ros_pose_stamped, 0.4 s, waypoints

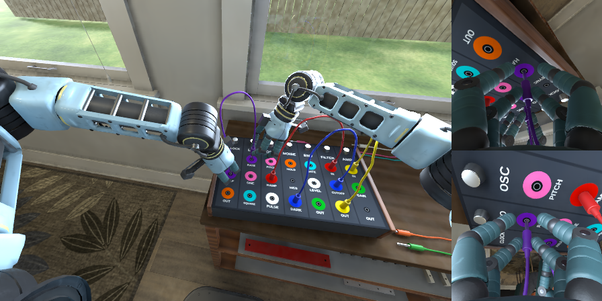R 528 -22 110, -9 32 -94, -97 -26 1, 25, tips 19 -21 131, 19 20 131, -19 13 133, -19 -12 133. L 438 72 109, 30 -16 -94, 68 73 10, 27, tips 19 20 131, 19 -22 131, -19 -12 133, -19 13 134. Base. Camera 132 14 536, 66 12 -75, 18 -98 0
right_pose: {position: {x: 0.5281, y: -0.0225, z: 0.1104}, orientation: {x: -0.781, y: 0.600, z: 0.137, w: 0.100}}
right_gripper: {position: 0.0247}
right_thumb: {thumb_x: 0.0186, thumb_y: -0.0207, thumb_z: 0.1311}
right_index: {index_x: 0.0186, index_y: 0.0202, index_z: 0.1310}
right_middle: {middle_x: -0.0186, middle_y: 0.0127, middle_z: 0.1334}
right_ring: {ring_x: -0.0186, ring_y: -0.0119, ring_z: 0.1330}
left_pose: {position: {x: 0.4381, y: 0.0723, z: 0.1091}, orientation: {x: 0.368, y: 0.913, z: -0.017, w: 0.173}}
left_gripper: {position: 0.0265}
left_thumb: {thumb_x: 0.0186, thumb_y: 0.0205, thumb_z: 0.1311}
left_index: {index_x: 0.0186, index_y: -0.0222, index_z: 0.1313}
left_middle: {middle_x: -0.0186, middle_y: -0.0121, middle_z: 0.1328}
left_ring: {ring_x: -0.0186, ring_y: 0.0128, ring_z: 0.1336}
base: {forward: 0.0000, left: 0.0000, turn_left: 0.000}

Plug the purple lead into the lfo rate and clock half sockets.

right_pose: {position: {x: 0.5282, y: -0.0223, z: 0.0981}, orientation: {x: -0.781, y: 0.600, z: 0.137, w: 0.100}}
right_gripper: {position: 0.0246}
right_thumb: {thumb_x: 0.0186, thumb_y: -0.0206, thumb_z: 0.1311}
right_index: {index_x: 0.0186, index_y: 0.0202, index_z: 0.1311}
right_middle: {middle_x: -0.0186, middle_y: -0.0025, middle_z: 0.1272}
right_ring: {ring_x: -0.0186, ring_y: 0.0024, ring_z: 0.1268}
left_pose: {position: {x: 0.4380, y: 0.0723, z: 0.0970}, orientation: {x: 0.368, y: 0.913, z: -0.017, w: 0.173}}
left_thumb: {thumb_x: 0.0186, thumb_y: 0.0210, thumb_z: 0.1310}
left_middle: {middle_x: -0.0186, middle_y: -0.0004, middle_z: 0.1280}
left_ring: {ring_x: -0.0186, ring_y: 0.0016, ring_z: 0.1294}
